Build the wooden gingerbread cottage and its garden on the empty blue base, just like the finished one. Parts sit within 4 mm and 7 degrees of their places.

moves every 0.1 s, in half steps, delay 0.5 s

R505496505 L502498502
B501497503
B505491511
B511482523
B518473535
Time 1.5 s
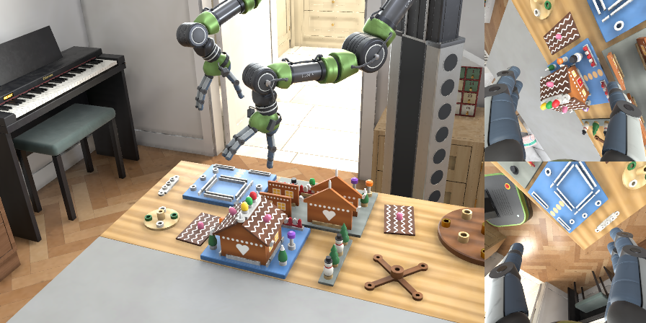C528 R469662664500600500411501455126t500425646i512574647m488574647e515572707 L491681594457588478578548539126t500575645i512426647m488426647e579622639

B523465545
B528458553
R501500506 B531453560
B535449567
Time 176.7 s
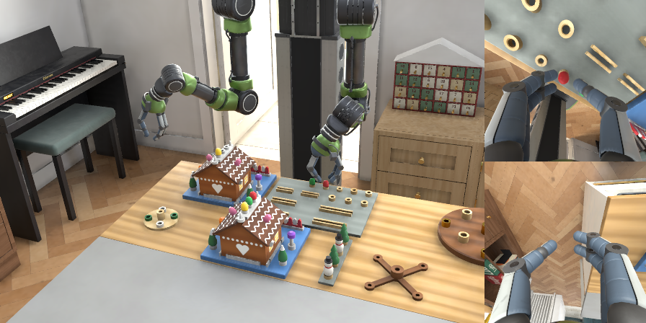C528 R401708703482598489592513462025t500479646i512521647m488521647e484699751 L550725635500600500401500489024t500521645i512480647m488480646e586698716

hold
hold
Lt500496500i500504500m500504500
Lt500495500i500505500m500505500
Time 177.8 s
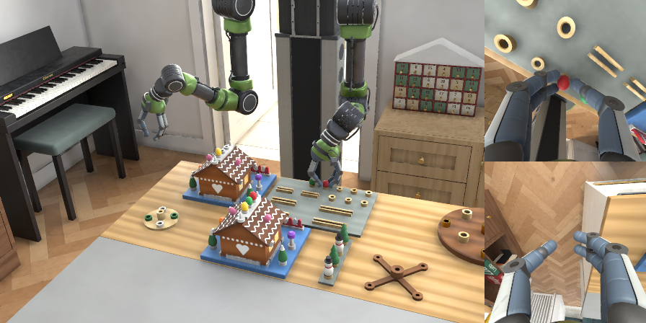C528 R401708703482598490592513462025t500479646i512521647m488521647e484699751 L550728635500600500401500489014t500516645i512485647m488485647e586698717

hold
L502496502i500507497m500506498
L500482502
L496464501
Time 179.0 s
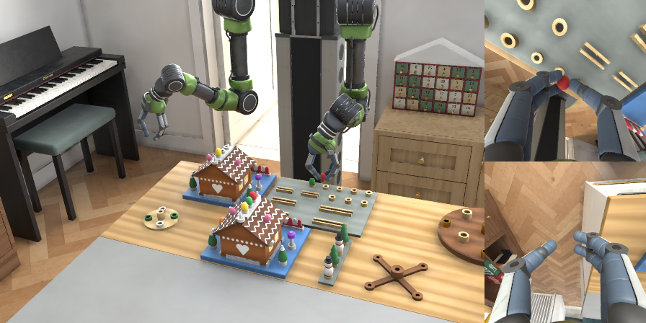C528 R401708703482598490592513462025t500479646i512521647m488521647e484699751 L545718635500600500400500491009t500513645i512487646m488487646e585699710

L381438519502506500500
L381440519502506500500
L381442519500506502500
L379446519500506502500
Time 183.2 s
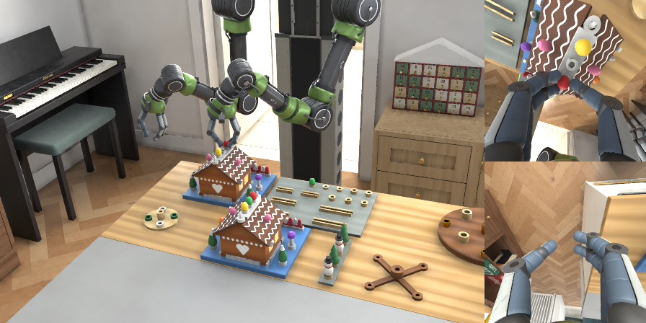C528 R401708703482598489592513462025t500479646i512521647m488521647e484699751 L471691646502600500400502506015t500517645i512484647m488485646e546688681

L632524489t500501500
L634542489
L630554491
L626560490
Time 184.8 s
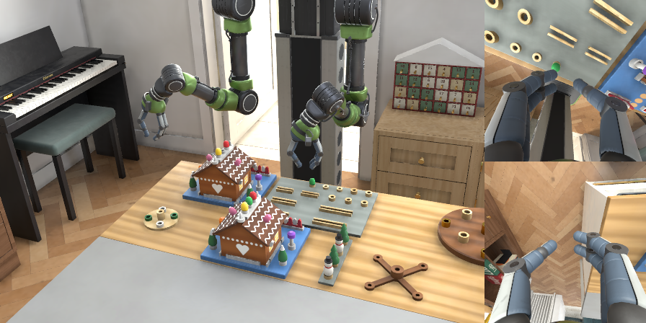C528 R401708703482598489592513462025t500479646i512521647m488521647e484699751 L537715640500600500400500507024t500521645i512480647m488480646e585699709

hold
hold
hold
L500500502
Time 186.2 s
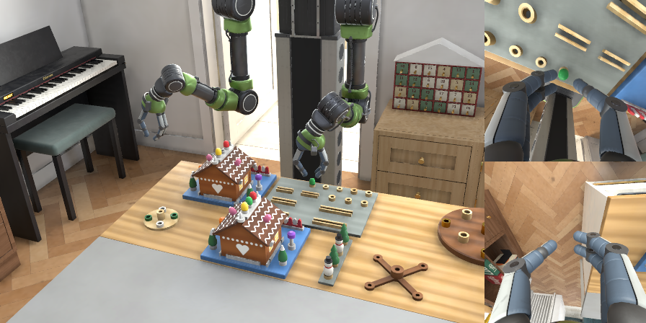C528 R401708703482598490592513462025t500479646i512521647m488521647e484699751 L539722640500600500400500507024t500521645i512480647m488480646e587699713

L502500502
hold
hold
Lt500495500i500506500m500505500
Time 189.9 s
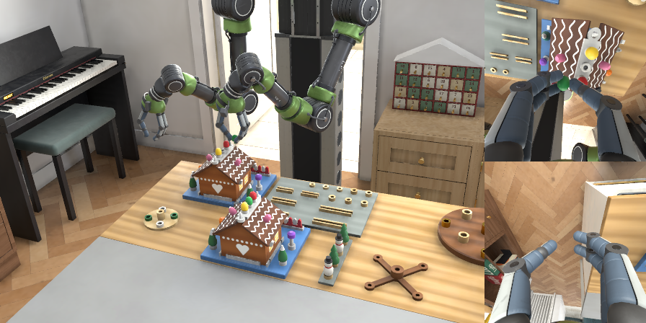C528 R401708703482598490592513462025t500479646i512521647m488521647e484699751 L474684640502600500407502536009t500513645i512488646m488487647e541683673

hold
Li500506498m500508497
hold
L504498501
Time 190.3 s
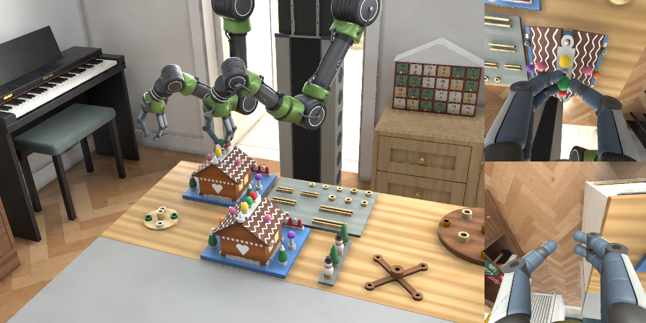C528 R401708703482598489592513462025t500479646i512521647m488521647e484699751 L468688640501600499408501540009t500513645i512488646m488487647e540682674

hold
L506498499
hold
hold
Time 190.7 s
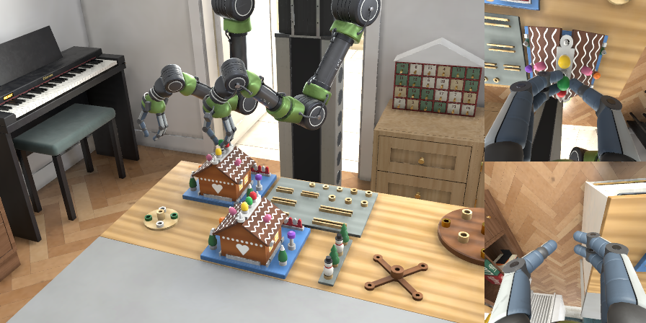C528 R401708703482598489592513462025t500479646i512521647m488521647e484699751 L468688640501600499408501540009t500513645i512488647m488487647e540682674

hold
hold
L502502502
L502508502498500500500
L502514502
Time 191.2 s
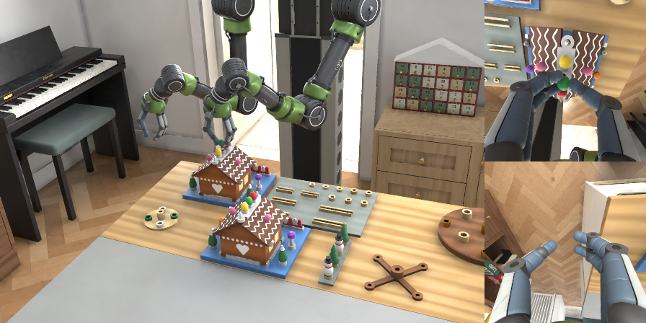C528 R401708703482598489592513462025t500479646i512521647m488521647e484699751 L468688639501600499408501540009t500513645i512488647m488487647e540682674

L504518503
L504518501
L504516501
L502510500
L502506500
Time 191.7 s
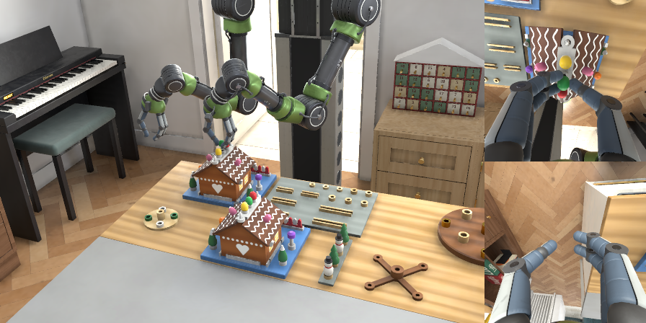C528 R401708703482598489592513462025t500479646i512521647m488521647e484699751 L468689640501600499408502540009t500513645i512488647m488487647e541683674

hold
hold
hold
hold
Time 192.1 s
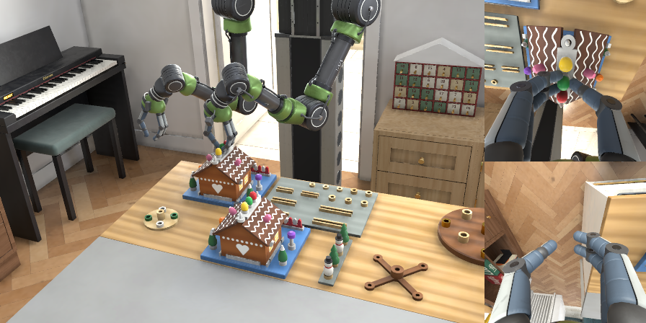C528 R401708703482598489592513462025t500479646i512521647m488521647e484699751 L468692640501600499408502540009t500513645i512488647m488487647e542684675

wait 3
Lt500496499i500503499m500504498
L502498502t500499500i500501500m500501500
L502496502t500502500i500498500m500498500
L502494500t500503500i500497500m500497500
L502480500t500504500i500496500m500496500
L506464499500498500500t500505500i500493500m500495500
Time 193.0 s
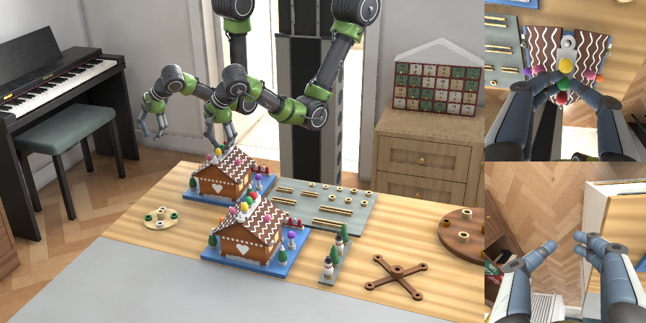C528 R401708703482598489592513462025t500479646i512521647m488521647e484699751 L468692640501600499408502540009t500514645i512488647m488487647e542684675

L524444490499490504500i500495500
L547434476497480506500
L576446459497474508500
L599466447495472507500
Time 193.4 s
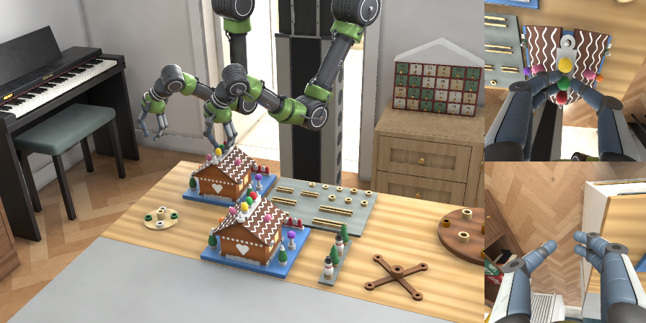C528 R401708703482598489592513462025t500479646i512521647m488521647e484699751 L468692640501600499408502540014t500516645i512486647m488484647e542684675

L612492441495472507500
L616508440495474507500
L616520440495476505500
L616526440495476505500
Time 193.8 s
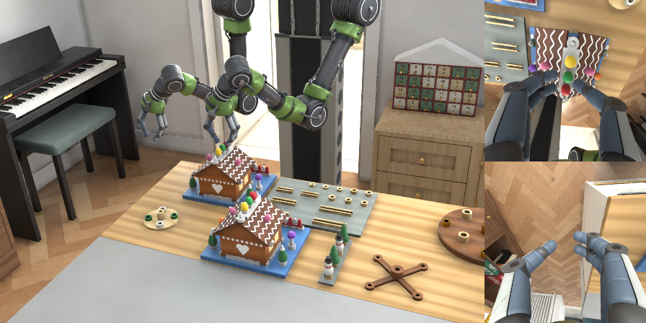C528 R401708703482598489592513462025t500479646i512521647m488521647e484699751 L474682636499600497405500532023t500521645i512480647m488480647e542683672

L614534439495476505500
L612538441495476505500
L612544441493476505500
L610548442493476505500
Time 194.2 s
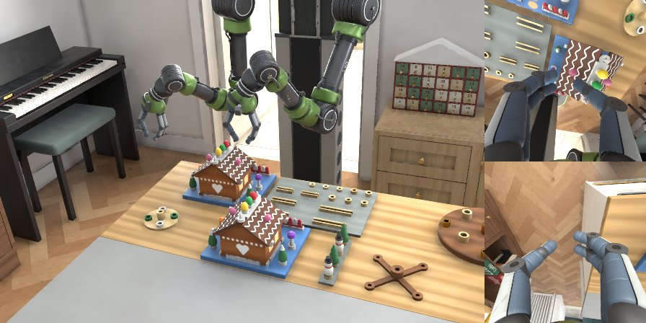C528 R401708703482598489592513462025t500479646i512521647m488521647e484699751 L490682627495600495402496518023t500521645i512480647m488480647e554688672

L608554444493474505500
L603558445493474505500
L594564452493474503500
L583568458491474503500
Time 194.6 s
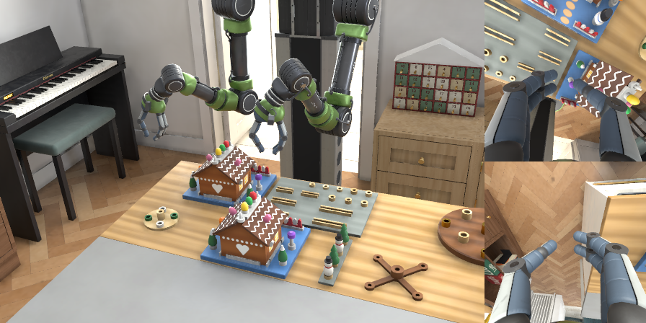C528 R401708703482598489592513462025t500479646i512521647m488521647e484699751 L509687616493599491400493504023t500521645i512480647m488480647e566692675

L558562472491478503500
L535552484493484503500
L515532495
L506516499498496500500
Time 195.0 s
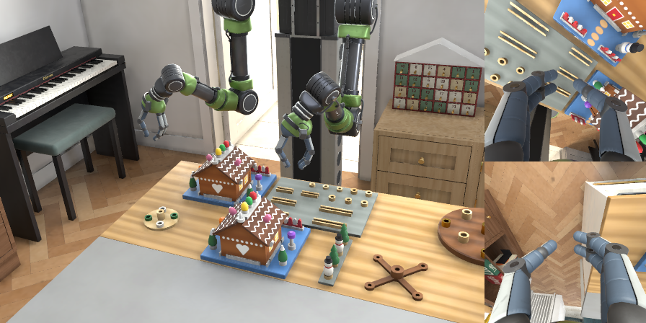C528 R401708703482598489592513462025t500479646i512521647m488521647e484699751 L529698605491599486401489488023t500521645i512480647m488480647e575696681

hold
hold
hold
hold
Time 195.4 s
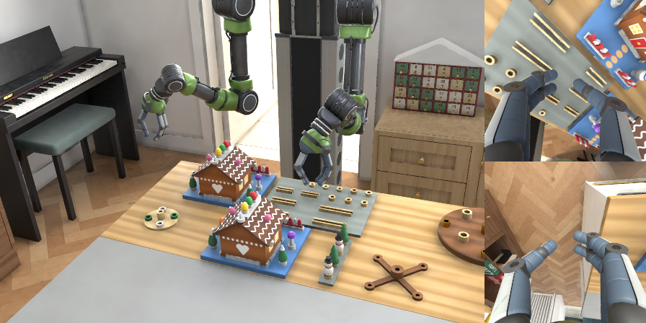C528 R401708703482598489592513462025t500479646i512521647m488521647e484699751 L537707601491598482403487478023t500521645i512480647m488480647e579697688

hold
L500498502
L498498502
hold
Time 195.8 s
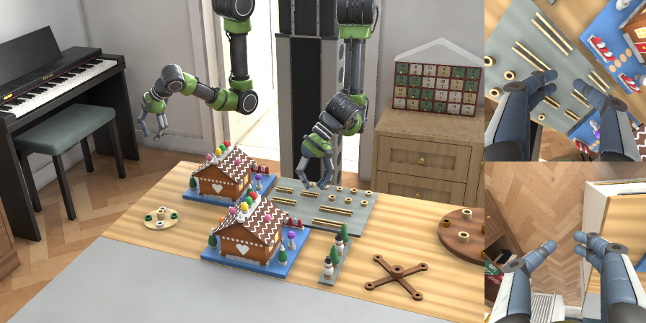C528 R401708703482598490592513462025t500479646i512521647m488521647e484699751 L537708601492598481403487477023t500521645i512480647m488480647e579697688

hold
hold
hold
hold
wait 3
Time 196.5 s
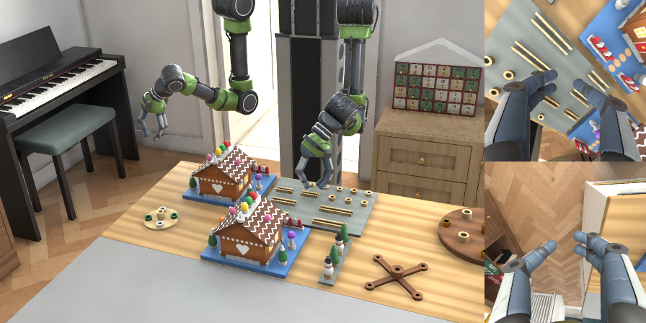C528 R401708703482598490592513462025t500479646i512521647m488521647e484699751 L537708601492598481403487477023t500521645i512480647m488480647e579697688

hold
hold
hold
hold
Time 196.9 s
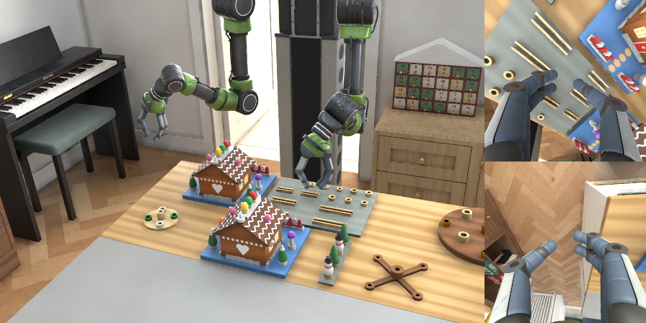C528 R401708703482598490592513462025t500479646i512521647m488521647e484699751 L537708601492598481403487477023t500521645i512480647m488480647e579697688

hold
hold
hold
hold
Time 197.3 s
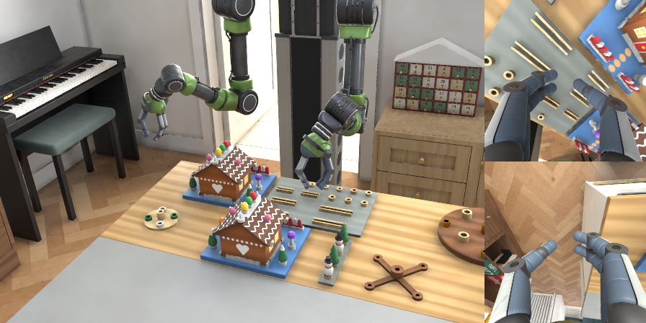C528 R401708703482598490592513462025t500479646i512521647m488521647e484699751 L537708601492598481403487477023t500521645i512480647m488480647e579697688

done
